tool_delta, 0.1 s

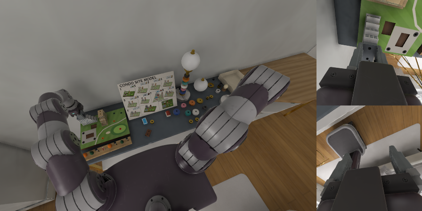R 299 735 245, 0 100 1, 100 -1 9, 94. L -537 753 416, 0 100 0, 34 0 -94, 31. Base. Camera 874, 0 83 55, 100 0 0

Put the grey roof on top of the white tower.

R500500500500500500500 L500500505500500500469 B500500500
